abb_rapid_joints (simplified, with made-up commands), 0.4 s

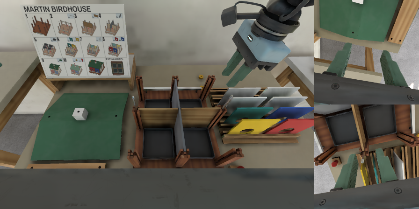R joints 145 49 -107 114 -66 81 -30, 444 -199 1061, 0 15 -99, 100 2 1, 32. L joints 146 72 -100 107 -75 107 -52, 423 410 1103, -1 1 -100, -100 -2 1, 50. Torso joints 421. Base. Head 0 56. Camera 178 0 1317, 57 0 -82, 0 -100 0
T_ROB_R: MoveAbsJ [145.3,49.3,-106.9,113.8,-66.0,80.8,-30.4], v10, fine, tool0;
T_ROB_R: g_MoveTo 32.1;
T_ROB_L: MoveAbsJ [146.5,72.2,-99.6,107.4,-74.6,107.0,-52.4], v10, fine, tool0;
T_ROB_L: g_MoveTo 50.1;
Set_torso [420.5];
Set_base [0.0,0.0,0.0];
Set_head [-0.1,55.6];

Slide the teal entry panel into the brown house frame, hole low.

T_ROB_R: MoveAbsJ [147.2,58.9,-110.4,112.1,-71.5,89.7,-40.5], v300, fine, tool0;
Set_base [-0.1,-0.1,0.0];
